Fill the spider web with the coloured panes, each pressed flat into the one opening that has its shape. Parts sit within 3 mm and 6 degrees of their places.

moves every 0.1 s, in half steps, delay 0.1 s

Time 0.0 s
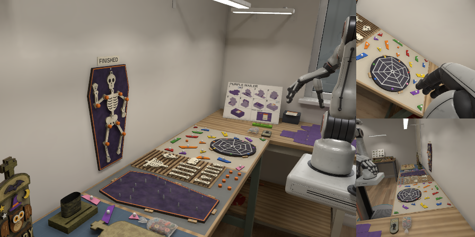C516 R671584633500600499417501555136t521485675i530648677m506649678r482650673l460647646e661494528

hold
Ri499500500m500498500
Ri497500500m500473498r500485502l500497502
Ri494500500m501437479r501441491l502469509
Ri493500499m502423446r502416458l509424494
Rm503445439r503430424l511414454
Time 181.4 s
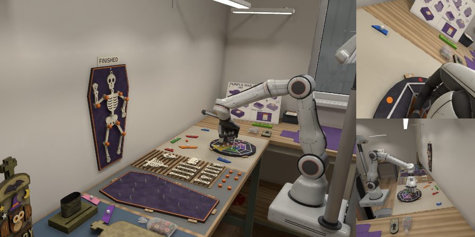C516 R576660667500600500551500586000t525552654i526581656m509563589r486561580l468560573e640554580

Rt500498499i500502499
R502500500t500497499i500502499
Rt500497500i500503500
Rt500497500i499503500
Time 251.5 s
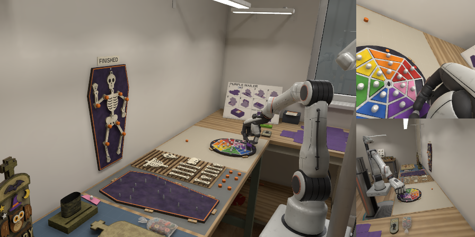C516 R611654657500600499457501590000t525552655i526580657m509564589r485561579l469560572e635552533

hold
R500498498
hold
R500504498
R502512498500496500500
R502520496
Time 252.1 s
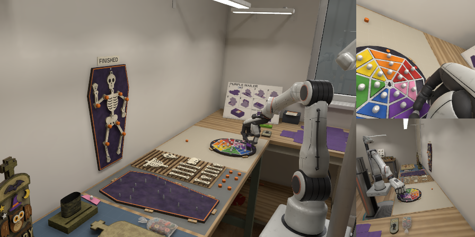C516 R610654656500600499457501590000t525552655i526580657m509564589r485561579l469560572e635552533

R500520498502498500500
R500518498
R500514498
R500512498
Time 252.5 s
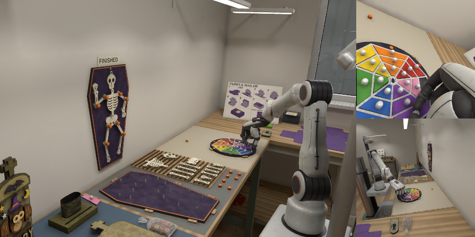C516 R610659656500600500455500589000t525552655i526580657m509564589r485561579l469560572e635553534

R500512498
R500512498
hold
hold
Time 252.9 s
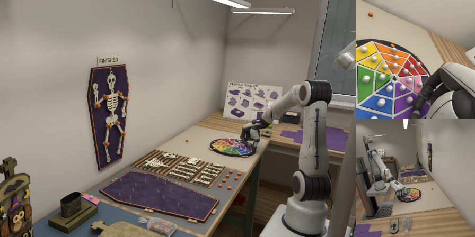C516 R610661656500600500455500590000t525552655i526580656m509564589r485561579l469560572e635553535

R500502498t500503499
R500498498t500501500i500499500
Rt500499500i500501500
Rt500499500
Rt500498500i500502500
Rt500497500i500502500
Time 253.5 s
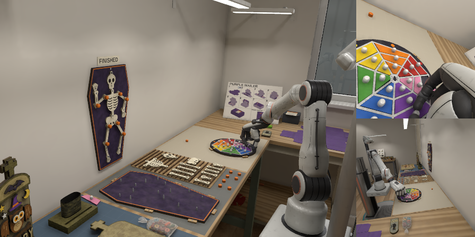C516 R610660656500600500455500590001t525551655i526582656m509564589r485561579l469560572e635553535

Rt500495500i499505500m500499503r500499502l500499502
Rt500495500i499506500m500499508l500500504
Ri499506501m500497510r500497508l500498505
Rt499497500i499502501m500499510r500498506l502497508
R500490500m499500508
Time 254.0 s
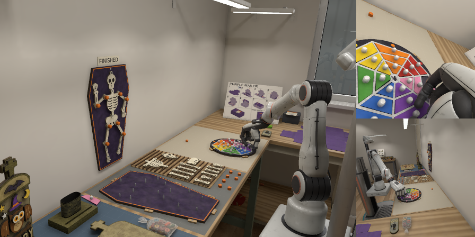C516 R610661656500600500455500590008t525546655i525588656m509562596r485559583l468559576e635553535

R500478498t499500500r500500503l501499503
R497458494500498500500t500502500m500500503r500500503l500500503
R495442488t500502500m500500502r500500503
R481432470500496500500r500500503
